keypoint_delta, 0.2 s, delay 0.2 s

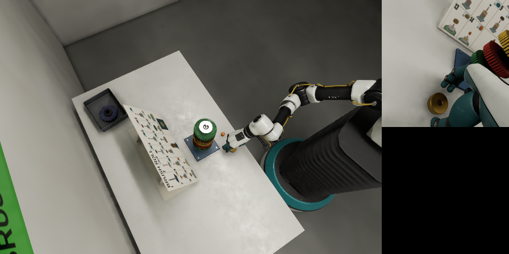R 246 1114 329, 0 100 0, -94 0 -34, 55, tips 15 11 125, 24 82 126, 6 81 126, -10 40 66, -22 39 60. Base. Camera 1145, 2 93 37, 100 -2 0

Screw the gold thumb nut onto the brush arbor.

R500514500495500498506500502t500503500i500498500m500498500r500500499l501500500 B500500500
